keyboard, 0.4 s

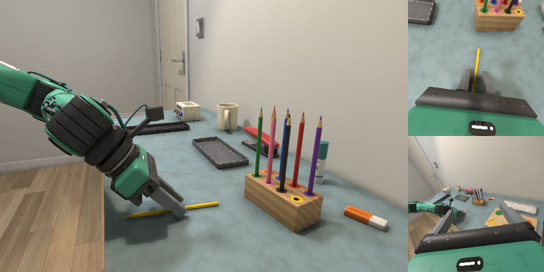R -47 -54 -7, 45 22 87, 88 7 -47, 110. L -48 255 396, 65 74 17, 25 0 -97, 27. Camera 1050, 0 30 95, 100 0 0

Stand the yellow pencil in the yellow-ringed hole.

L> f1 x27
